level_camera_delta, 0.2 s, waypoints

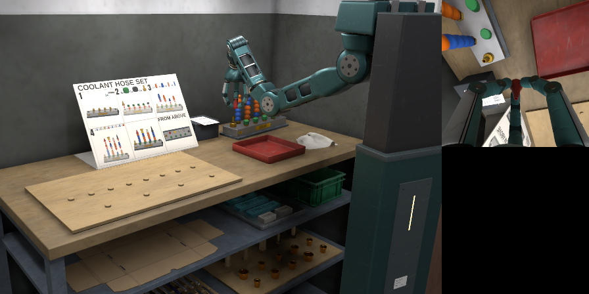R 66 392 1759, 0 100 0, -7 0 -100, 18, tips 0 -16 151, 16 9 151, -15 9 152. Base. Camera 548, 1 31 95, 100 -2 0

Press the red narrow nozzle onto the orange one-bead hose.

R503473526500496500485t500525484i468483476m533483475 B500500500
